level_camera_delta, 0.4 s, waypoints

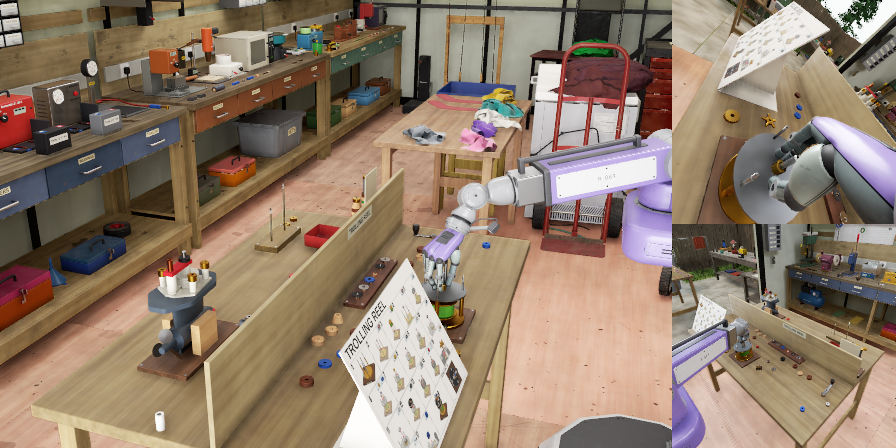R 266 795 1645, 1 100 0, -78 0 -63, 25, tips 15 27 122, 24 68 123, 6 67 123, -8 32 77, -18 32 68. Base. Camera 907, 0 36 93, 100 0 0

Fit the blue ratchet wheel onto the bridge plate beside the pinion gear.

R500486500500500500499t500500500i500500500m500500500r500500500l500501502 B500500500
